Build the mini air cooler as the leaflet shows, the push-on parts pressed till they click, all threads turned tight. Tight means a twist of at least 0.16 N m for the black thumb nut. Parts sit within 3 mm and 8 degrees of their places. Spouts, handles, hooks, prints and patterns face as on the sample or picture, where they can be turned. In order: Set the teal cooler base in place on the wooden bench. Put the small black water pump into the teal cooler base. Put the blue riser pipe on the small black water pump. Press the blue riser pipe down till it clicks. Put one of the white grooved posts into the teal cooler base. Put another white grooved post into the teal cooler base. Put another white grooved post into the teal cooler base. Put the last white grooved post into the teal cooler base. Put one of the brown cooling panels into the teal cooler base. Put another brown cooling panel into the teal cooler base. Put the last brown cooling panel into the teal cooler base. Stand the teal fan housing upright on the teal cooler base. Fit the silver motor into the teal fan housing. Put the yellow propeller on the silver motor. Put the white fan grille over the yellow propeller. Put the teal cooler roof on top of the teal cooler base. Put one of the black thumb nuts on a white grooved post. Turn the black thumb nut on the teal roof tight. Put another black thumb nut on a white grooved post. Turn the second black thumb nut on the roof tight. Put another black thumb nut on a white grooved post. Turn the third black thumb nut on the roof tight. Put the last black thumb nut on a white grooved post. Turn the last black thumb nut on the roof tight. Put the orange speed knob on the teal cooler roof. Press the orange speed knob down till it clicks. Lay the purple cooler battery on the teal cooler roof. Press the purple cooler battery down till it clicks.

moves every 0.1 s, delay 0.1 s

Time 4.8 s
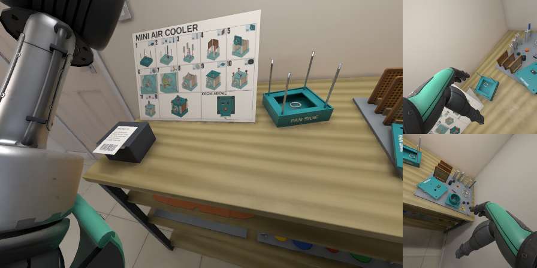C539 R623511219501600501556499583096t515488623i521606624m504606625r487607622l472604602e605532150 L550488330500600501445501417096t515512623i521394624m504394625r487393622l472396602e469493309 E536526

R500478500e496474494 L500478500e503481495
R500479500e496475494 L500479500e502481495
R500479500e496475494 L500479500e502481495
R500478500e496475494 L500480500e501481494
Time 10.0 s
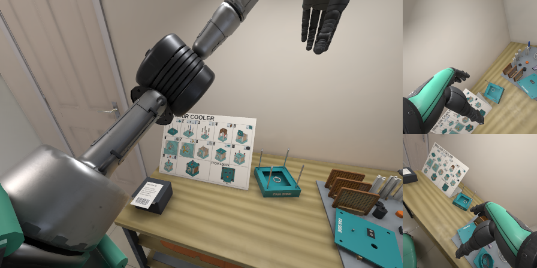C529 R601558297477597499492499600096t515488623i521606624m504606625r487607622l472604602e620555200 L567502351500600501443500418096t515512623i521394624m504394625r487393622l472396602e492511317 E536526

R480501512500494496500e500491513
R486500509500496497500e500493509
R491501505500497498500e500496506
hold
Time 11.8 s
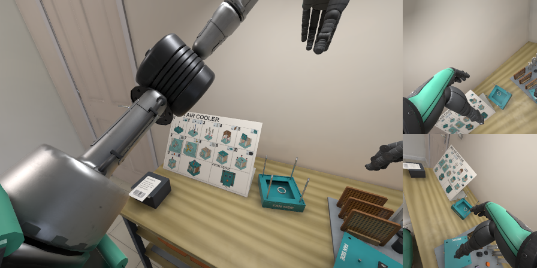C529 R594559302483598497483500599096t515488623i521606624m504606625r487607622l472604602e622551210 L567502351500600501443500418096t515512623i521394624m504394625r487393622l472396602e493511317 E536526

B531463542
B525470534
B518478524
B510488513
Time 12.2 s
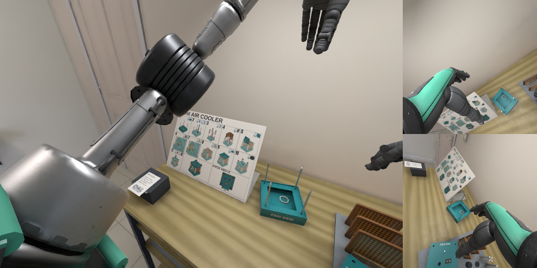C529 R593559302483598497483500599096t515488623i521606624m504606625r487607622l472604602e621551208 L567502351500600501443500418096t515512623i521394624m504394625r487393622l472396602e492511317 E536526

hold
hold
hold
hold
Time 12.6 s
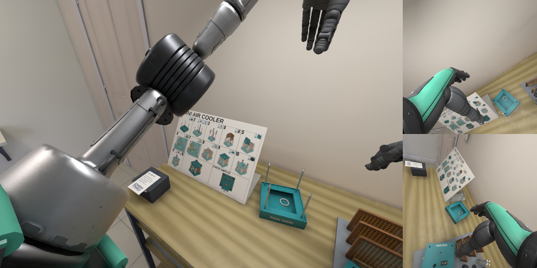C529 R594559302483598497483500599096t515488623i521606624m504606625r487607622l472604602e619551207 L567502351500600501443500418096t515512623i521394624m504394625r487393622l472396602e492511317 E536526

hold
hold
hold
hold
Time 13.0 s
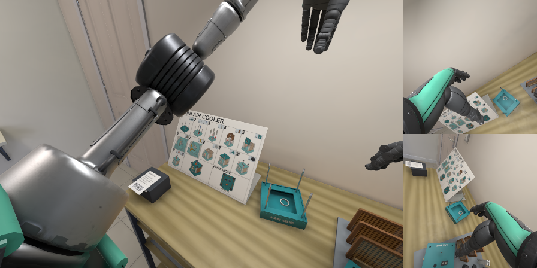C529 R594559302483598497483500599096t515488623i521606624m504606625r487607622l472604602e619551207 L567502351500600501443500418096t515512623i521394624m504394625r487393622l472396602e492511317 E536526

hold
E492503
E469510
E436521
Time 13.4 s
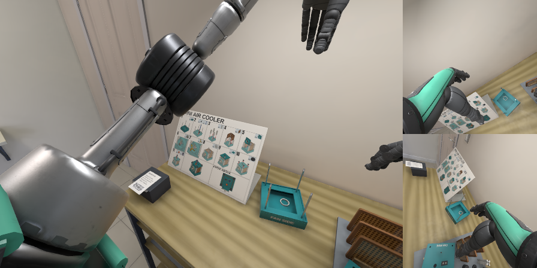C529 R593559303483598497483500598096t515488623i521606624m504606625r487607622l472604602e620551207 L567502351500600501443501418096t515512623i521394624m504394625r487393622l472396602e492511317 E535526

E401531
E375540
E363543
E370541
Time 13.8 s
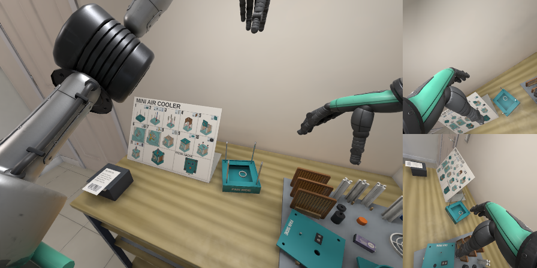C535 R565556328485598492453500588096t515488623i521606624m504606625r487607622l472604602e620549246 L525500366500600501472500404096t515512623i521394624m504394625r487393622l472396602e464508310 E517532

E392534
E429522
hold
hold
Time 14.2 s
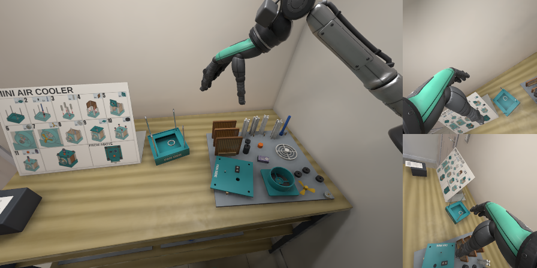C543 R516553347490598486419500559096t515488623i521606624m504606625r487607622l472604602e601546296 L464497363499600500516500401096t515512623i521394624m504394625r487393622l472396602e433505287 E491540

hold
hold
hold
hold
R496503500500501500500t500501501i500499501m500498500r500498500l500499501
